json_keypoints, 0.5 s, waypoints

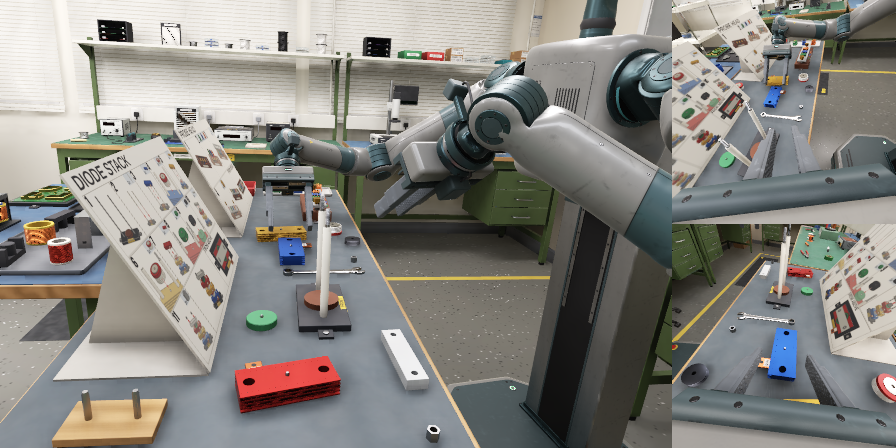R 668 -158 59, 6 77 -63, 100 -8 0, 80. L 554 184 189, 20 -76 -62, -97 -24 -1, 29. Camera 819 830 365, -25 -93 -29, -97 24 5
{"right": {"points": [660.6, -250.6, 135.2, 618.2, -153.8, 59.5, 717.8, -162.0, 59.2]}, "left": {"points": [530.5, 274.9, 264.1, 530.3, 178.0, 189.2, 577.6, 189.8, 189.7]}}

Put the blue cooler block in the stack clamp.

{"right": {"points": [660.4, -249.5, 130.7, 618.4, -152.9, 54.4, 717.9, -161.3, 54.4]}, "left": {"points": [467.0, 194.2, 265.9, 451.8, 100.4, 188.8, 500.3, 104.9, 189.1]}}
